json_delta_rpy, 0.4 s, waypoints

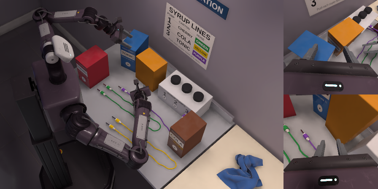R 496 55 106, 34 75 -57, 93 -18 31, 34. L 518 293 259, 70 -32 -64, -42 -91 0, 78. Base. Camera 20 -1035 1704, 24 53 -81, 93 -38 2

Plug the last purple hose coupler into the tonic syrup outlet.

{"right": {"position": {"x": -3.4, "y": 3.9, "z": -0.3}, "rotation": {"roll": 0.3, "pitch": 1.5, "yaw": 2.9}, "grip": 0.37}, "left": {"position": {"x": 0.0, "y": 0.0, "z": -0.1}}, "base": {"forward": -0.1, "left": 0.0, "turn_left": 0.0}}
